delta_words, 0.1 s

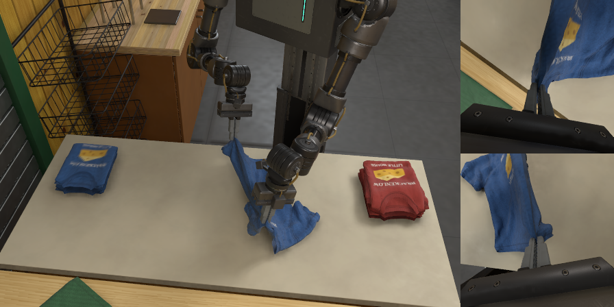R 6 1049 1182, -5 89 -45, -95 -18 -25, 3. L 97 1046 824, -20 97 -14, 94 23 24, 4. Base. Camera 1205, 0 69 72, 100 0 0

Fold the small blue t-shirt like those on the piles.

R left 20 up 32 near 8 tipnear 3 ccw 5 tipleft 3 close 3 L right 3 up 34 near 2 tipnear 2 ccw 5 tipleft 4 open 2 B500500500
